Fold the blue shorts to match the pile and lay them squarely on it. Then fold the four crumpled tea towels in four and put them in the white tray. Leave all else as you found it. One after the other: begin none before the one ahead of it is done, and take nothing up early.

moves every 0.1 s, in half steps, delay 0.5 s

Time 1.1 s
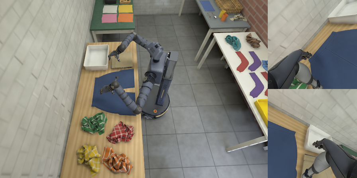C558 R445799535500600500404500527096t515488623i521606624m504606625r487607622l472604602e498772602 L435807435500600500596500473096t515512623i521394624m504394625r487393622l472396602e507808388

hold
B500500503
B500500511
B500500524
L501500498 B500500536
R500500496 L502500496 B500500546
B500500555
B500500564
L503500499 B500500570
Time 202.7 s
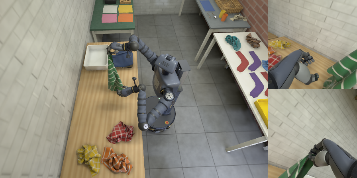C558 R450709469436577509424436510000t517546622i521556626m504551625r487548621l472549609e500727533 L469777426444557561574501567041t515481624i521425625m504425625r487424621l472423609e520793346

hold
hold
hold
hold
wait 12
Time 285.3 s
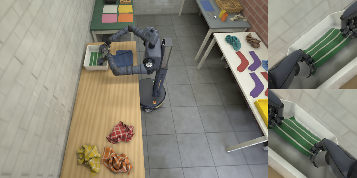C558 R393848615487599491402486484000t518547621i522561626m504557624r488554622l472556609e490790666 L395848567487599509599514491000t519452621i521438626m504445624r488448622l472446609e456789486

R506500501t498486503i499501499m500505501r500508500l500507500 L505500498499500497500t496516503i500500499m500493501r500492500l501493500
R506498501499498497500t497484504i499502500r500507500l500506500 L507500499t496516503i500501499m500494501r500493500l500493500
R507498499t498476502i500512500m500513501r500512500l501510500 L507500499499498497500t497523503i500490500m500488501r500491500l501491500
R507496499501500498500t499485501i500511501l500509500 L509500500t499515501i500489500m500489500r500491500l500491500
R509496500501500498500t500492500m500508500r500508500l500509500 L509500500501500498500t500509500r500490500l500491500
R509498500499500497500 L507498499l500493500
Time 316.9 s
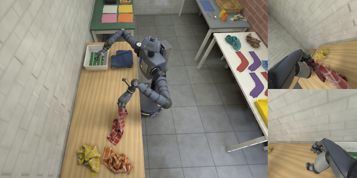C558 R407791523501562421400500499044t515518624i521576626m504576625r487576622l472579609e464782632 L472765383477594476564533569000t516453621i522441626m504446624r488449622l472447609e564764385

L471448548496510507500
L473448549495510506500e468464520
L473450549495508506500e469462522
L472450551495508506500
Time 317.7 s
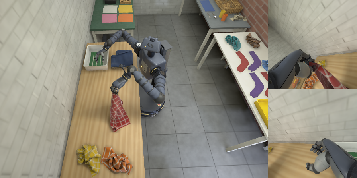C558 R407791523501562421400500499044t515518624i521576626m504576625r487576622l472579609e464782632 L459742403466590472569543558000t516453621i522441626m504446624r488449622l472447609e548750391

L474458556495510506500
L475462559496508504500e473468531
L475464559497508505500e474468534
L474464561496510507500
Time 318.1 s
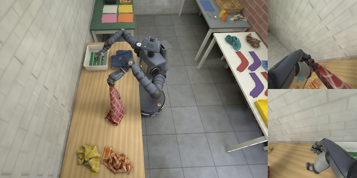C558 R407790523501562421400500499044t515518624i521576626m504576625r487576622l472579609e464782632 L452731416460587472571549551000t516453621i522441626m504446624r488449622l472447609e540744396

L474466561496510507500
L473468563497510505500
L475470564497510505500
L477472564497510505500
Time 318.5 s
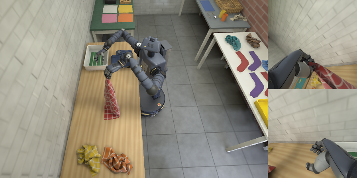C558 R407790523501562421400500499044t515518624i521576626m504576625r487576622l472579609e464781632 L447723427456585472572553545000t516453621i522441626m504446624r488449622l472447609e533737403

L479472565497510505500e478476540
L478474567497510505500e479476541
L479476565497510505500e478480540
L482482554499508506500e481488533
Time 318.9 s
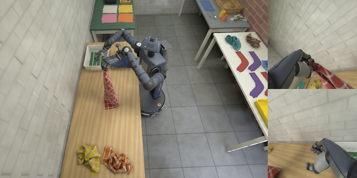C558 R407791523501562421400500499044t515518624i521576626m504576625r487576622l472579609e464781632 L441716440450583473573556539000t516453621i522441626m504446624r488449622l472447609e526733411

L486488538
L493496519499502502500
hold
hold
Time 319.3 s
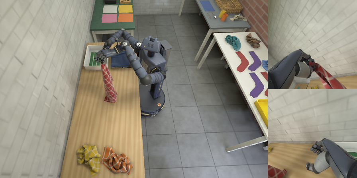C558 R407790523501562421400500499044t515518624i521576626m504576625r487576622l472579609e464781632 L435710456445580476573560532000t516453621i522441626m504446624r488449622l472447609e521728420

hold
hold
hold
hold
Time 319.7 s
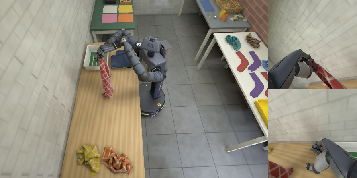C558 R407791523501562421400500499044t515518624i521576626m504576625r487576622l472579609e464781632 L433708462443579476573562530000t516453621i522441626m504446624r488449622l472447609e519727424

hold
hold
hold
hold
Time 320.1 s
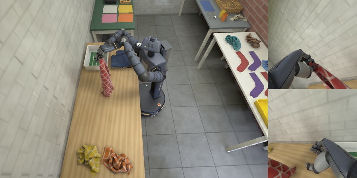C558 R407790523501562421400500499044t515518624i521576626m504576625r487576622l472579609e464781632 L433708461443579476573562530000t516453621i522441626m504446624r488449622l472447609e519727423

hold
hold
hold
hold
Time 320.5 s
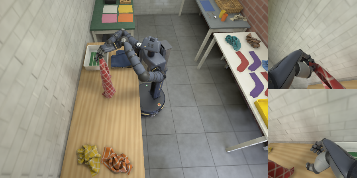C558 R407790523501562421400500499044t515518624i521576626m504576625r487576622l472579609e464781632 L433708461443579476573562530000t516453621i522441626m504446624r488449622l472447609e519727423

hold
hold
hold
hold
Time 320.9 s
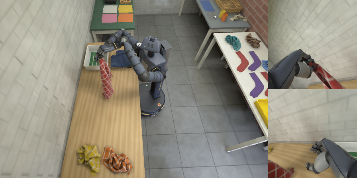C558 R407790523501562421400500499044t515518624i521576626m504576625r487576622l472579609e464781632 L433708461443579476573562530000t516453621i522441626m504446624r488449622l472447609e519727423

hold
hold
hold
hold
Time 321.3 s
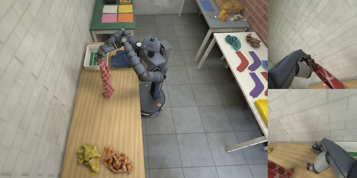C558 R407791523501562421400500499044t515518624i521576626m504576625r487576622l472579609e464781632 L433708461443579476573562530000t516453621i522441626m504446624r488449622l472447609e519727423

hold
hold
hold
hold
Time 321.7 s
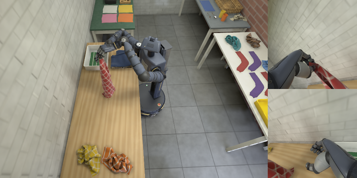C558 R407791523501562421400500499044t515518624i521576626m504576625r487576622l472579609e464781632 L433708461443579476573562530000t516453621i522441626m504446624r488449622l472447609e519727423

hold
hold
hold
hold
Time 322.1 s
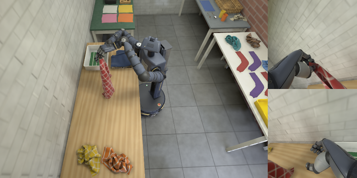C558 R407790523501562421400500499044t515518624i521576626m504576625r487576622l472579609e464781632 L433708461443579476573562530000t516453621i522441626m504446624r488449622l472447609e519727423

hold
hold
hold
hold
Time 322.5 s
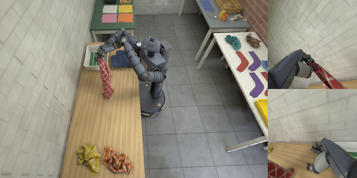C558 R407790523501562421400500499044t515518624i521576626m504576625r487576622l472579609e464781632 L433708461443579476573562530000t516453621i522441626m504446624r488449622l472447609e519727423

hold
hold
hold
hold
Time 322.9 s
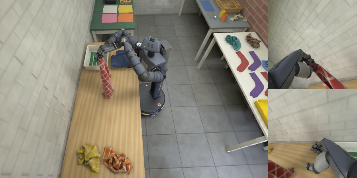C558 R407790523501562421400500499044t515518624i521576626m504576625r487576622l472579609e464781632 L433708461443579476573562530000t516453621i522441626m504446624r488449622l472447609e519727423

hold
L501498498495502497500
L500498496487504496500
L497500492477504493500
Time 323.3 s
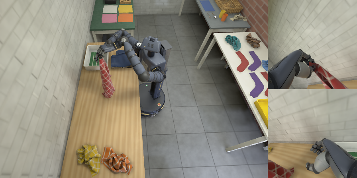C558 R407790523501562421400500499044t515518624i521576626m504576625r487576622l472579609e464781632 L433708461443579476573562530000t516453621i522441626m504446624r488449622l472447609e519727423

L496500489470506489500
L496500489468506488500
L496502489468506488500
L496502489468508488500
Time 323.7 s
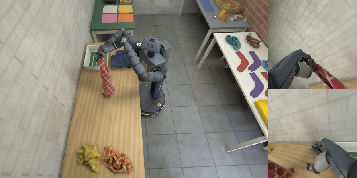C558 R407791523501562421400500499044t515518624i521576626m504576625r487576622l472579609e464781632 L433708461444579475574561527000t516453621i522441626m504446624r488449622l472447609e519727423

L496502489468508488500
L496502489468506488500e508492502
L498502490468506488500
L499502488468506488500
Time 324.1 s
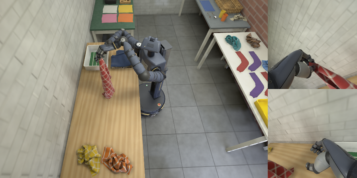C558 R407791523501562421400500499044t515518624i521576626m504576625r487576622l472579609e464781632 L432708458449576460579560511000t516453621i522441626m504446624r488449622l472447609e520726424

L497502487468508488500
L497502487470508489500
L496504489470506489500
L498504490468506488500
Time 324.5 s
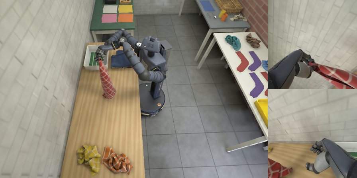C558 R407790523501562421400500499044t515518624i521576626m504576625r487576622l472579609e464781632 L431709455453569445585553493000t516453621i522441626m504446624r488449622l472447609e521724425

L498504490468506488500
L497502487468506488500
L497504487468508488500e510496498
L497504487468508488500
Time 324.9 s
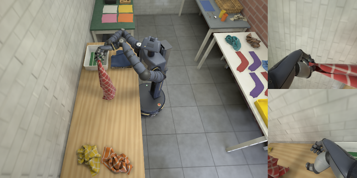C558 R407791523501562421400500499044t515518624i521576626m504576625r487576622l472579609e464781632 L431709452455558432588542477000t516453621i522441626m504446624r488449622l472447609e521724425

L500504487468506488500
L498502486468506488500
L497502487470506489500
L498504490476506490500
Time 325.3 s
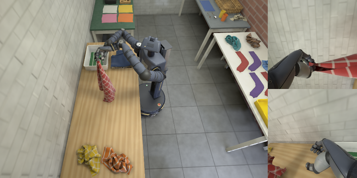C558 R407791523501562421400500499044t515518624i521576626m504576625r487576622l472579609e464781632 L430709450456545422590526465000t516453621i522441626m504446624r488449622l472447609e522724424

L499502493481504493500
L500500496
L501500498
L502500501500500500500
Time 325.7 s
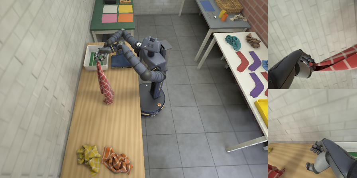C558 R407790523501562421400500499044t515518624i521576626m504576625r487576622l472579609e464781632 L430709446456529415589509456000t516453621i522441626m504447624r488449622l472447609e524724423

hold
hold
hold
hold
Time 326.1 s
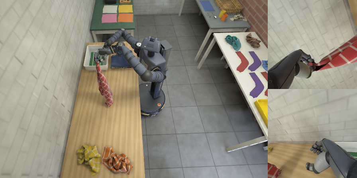C558 R407790523501562421400500499044t515518624i521576626m504576625r487576622l472579609e464781632 L429709445455521413589500454000t516453621i522441626m504447624r488449622l472447609e524724422

hold
hold
hold
hold
